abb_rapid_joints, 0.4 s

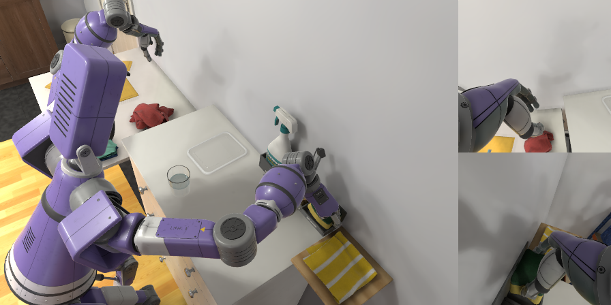R joints 133 52 -108 74 65 -88 123, 623 -443 1070, 35 6 -93, -8 -99 -10, 73, tips 15 5 125, 23 93 128, 7 93 125, -10 43 56. L joints 135 63 -63 97 77 -107 49, 495 340 1270, 3 -8 -100, -94 -34 0, 32, tips 15 -23 124, 23 -70 126, 6 -70 125, -10 -40 66. Torso joints 433. Base. Camera 13 -694 1955, 43 52 -74, 78 -62 2
T_ROB_R: MoveAbsJ [133.4,52.4,-107.7,74.2,64.8,-87.8,123.1], vmax, fine, tool0;
T_ROB_R: g_MoveTo 72.6;
T_ROB_R: Set_thumb [14.9,5.2,125.4];
T_ROB_R: Set_index [22.8,92.6,127.9];
T_ROB_R: Set_middle [6.6,92.9,125.4];
T_ROB_R: Set_ring [-10.1,43.0,55.5];
T_ROB_L: MoveAbsJ [135.0,62.7,-63.1,97.0,76.5,-106.6,49.1], vmax, fine, tool0;
T_ROB_L: g_MoveTo 32.1;
T_ROB_L: Set_thumb [14.9,-23.3,124.2];
T_ROB_L: Set_index [23.3,-70.5,125.5];
T_ROB_L: Set_middle [6.1,-70.1,125.3];
T_ROB_L: Set_ring [-9.9,-40.2,65.9];
Set_torso [433.5];
Set_base [0.0,0.0,0.0];

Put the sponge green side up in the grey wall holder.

T_ROB_R: MoveAbsJ [131.7,52.8,-107.8,74.6,64.2,-86.6,124.0], vmax, fine, tool0;
T_ROB_R: g_MoveTo 57.8;
T_ROB_R: Set_thumb [15.1,11.5,125.7];
T_ROB_R: Set_index [23.3,95.2,126.9];
T_ROB_R: Set_middle [6.5,90.3,125.2];
T_ROB_R: Set_ring [-10.1,42.7,55.8];
T_ROB_L: MoveAbsJ [135.0,62.6,-63.1,96.9,76.5,-106.6,49.1], vmax, fine, tool0;
T_ROB_L: Set_thumb [14.9,-22.7,124.1];
T_ROB_L: Set_index [23.6,-70.9,125.5];
T_ROB_L: Set_middle [6.0,-70.2,125.5];
T_ROB_L: Set_ring [-9.9,-40.1,66.0];
